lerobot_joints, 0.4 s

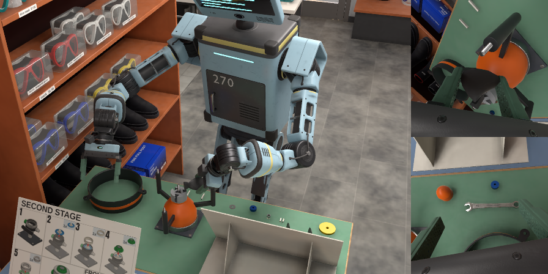R joints 72 31 -57 71 -124 63 10, 671 -217 195, 55 22 -81, 38 -93 0, 110. L joints 52 19 -34 86 70 -95 -9, 488 79 165, -7 -58 -81, 75 51 -42, 50. Torso joints 512. Base. Camera 1617 802 1259, -71 -44 -56, -52 85 -1
{"right_j1.pos": 71.8, "right_j2.pos": 30.8, "right_j3.pos": -57.1, "right_j4.pos": 71.2, "right_j5.pos": -124.0, "right_j6.pos": 62.8, "right_j7.pos": 10.5, "right_grip.pos": 100, "left_j1.pos": 52.0, "left_j2.pos": 18.7, "left_j3.pos": -33.7, "left_j4.pos": 86.0, "left_j5.pos": 70.1, "left_j6.pos": -94.6, "left_j7.pos": -8.8, "left_grip.pos": 45, "t1.pos": 512.4, "forward.pos": 0.0, "left.pos": 0.0, "turn_left.pos": 0.0}

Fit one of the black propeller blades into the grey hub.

{"right_j1.pos": 71.8, "right_j2.pos": 30.8, "right_j3.pos": -57.1, "right_j4.pos": 71.2, "right_j5.pos": -124.0, "right_j6.pos": 62.7, "right_j7.pos": 10.5, "right_grip.pos": 100, "left_j1.pos": 52.0, "left_j2.pos": 18.5, "left_j3.pos": -34.1, "left_j4.pos": 85.6, "left_j5.pos": 70.0, "left_j6.pos": -94.3, "left_j7.pos": -10.2, "left_grip.pos": 36, "t1.pos": 512.4, "forward.pos": -0.2, "left.pos": -0.1, "turn_left.pos": 0.0}
